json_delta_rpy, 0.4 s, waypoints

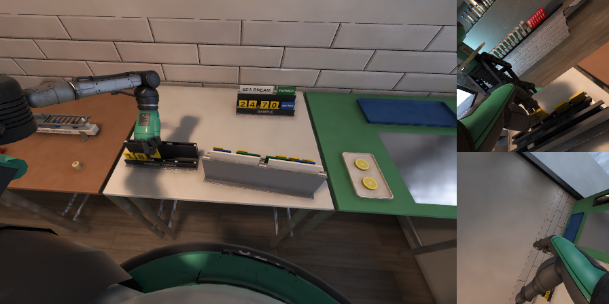R 336 -362 605, 66 75 6, 74 -63 -21, 96, tips 15 -12 123, 21 106 124, 4 106 125, -13 107 122, -28 104 102. L 385 377 105, -2 -1 -100, 98 21 -2, 1, tips 15 -39 125, 24 -54 126, 6 -55 125, -10 -43 56, -22 -42 51. Base. Head 15 53. Camera 72 19 612, 58 16 -80, 26 -97 0

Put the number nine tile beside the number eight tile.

{"right": {"position": {"x": 0.1, "y": 0.0, "z": 0.1}, "rotation": {"roll": 0.0, "pitch": 0.1, "yaw": 0.0}}, "left": {"position": {"x": 0.0, "y": 0.0, "z": -6.0}, "rotation": {"roll": 0.3, "pitch": 0.0, "yaw": -0.3}, "grip": 0.00, "thumb": {"thumb_x": 1.1, "thumb_y": -9.9, "thumb_z": -3.0}, "index": {"index_x": -1.6, "index_y": 4.5, "index_z": -1.7}, "middle": {"middle_x": -0.3, "middle_y": 4.6, "middle_z": -2.0}, "ring": {"ring_x": -0.1, "ring_y": 0.6, "ring_z": 0.3}, "little": {"little_x": 0.3, "little_y": 0.0, "little_z": -0.1}}, "base": {"forward": 0.1, "left": 0.0, "turn_left": 0.0}, "head": {"pan": -0.1, "tilt": -0.1}}
